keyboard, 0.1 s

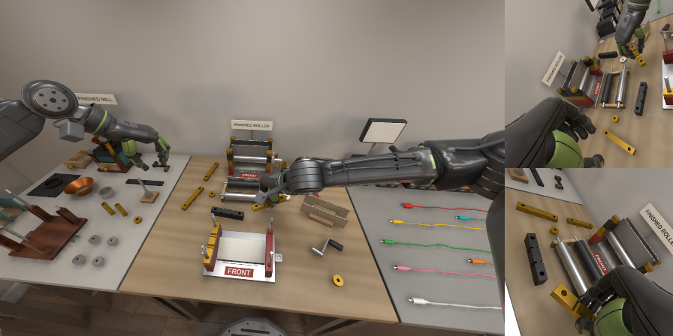R 54 455 343, 3 100 1, -48 0 87, 13, tips 16 31 124, 21 60 126, 4 58 125, -12 56 122, -28 56 109. L -274 317 368, 0 100 0, -81 0 -58, 29, tips 15 -25 125, 21 -69 126, 5 -69 125, -12 -70 121, -27 -71 110. Base. Camera 550, 0 67 74, 100 0 0

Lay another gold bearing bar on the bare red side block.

R> r15 q4 x13 L> x1
